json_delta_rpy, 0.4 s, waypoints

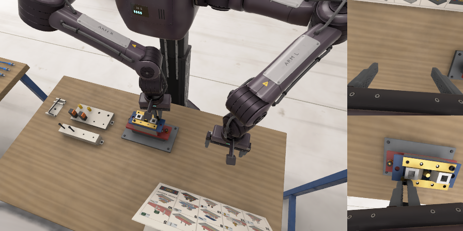R 351 82 150, 0 -1 -100, 23 -97 1, 9. L 423 362 172, 0 0 -100, 1 -100 0, 110. Base. Camera 709 287 857, -46 -18 -87, -31 95 -3

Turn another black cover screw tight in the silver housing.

{"right": {"position": {"x": 1.3, "y": 5.2, "z": -0.8}, "rotation": {"roll": 0.1, "pitch": -0.3, "yaw": -48.5}, "grip": 0.00}, "left": {"position": {"x": 0.1, "y": 0.0, "z": 0.0}}, "base": {"forward": 0.1, "left": -0.1, "turn_left": 0.0}}
